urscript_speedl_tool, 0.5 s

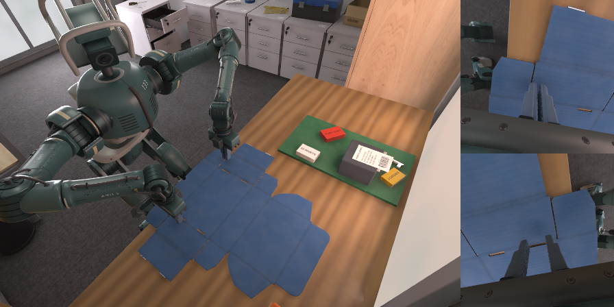R -218 731 408, 2 100 4, -79 -1 62, 28. L -57 734 661, 2 100 -4, 78 -4 -62, 5. Base. Camera 1587, -4 74 67, 100 6 0

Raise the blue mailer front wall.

speedl(in_tool([-0.108, -0.104, -0.002, -0.01, -0.12, -0.04]), a=5) # right
rq_move(95) # right
speedl(in_tool([-0.058, -0.086, 0.001, -0.26, -0.07, -0.04]), a=5) # left
rq_move(218) # left
set_base([0.000, 0.000, 0.000])
